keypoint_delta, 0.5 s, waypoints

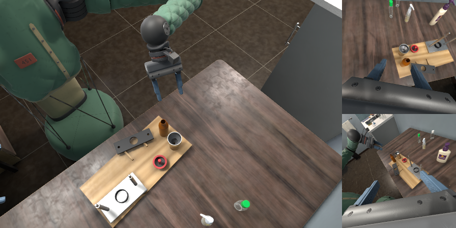R -395 515 116, 75 57 33, 29 17 -94, 110. L -4 653 416, 21 79 -57, -94 0 -35, 66. Camera 1614, 0 89 46, 100 0 0

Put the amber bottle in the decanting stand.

R500500500 L444561474519507505509507527
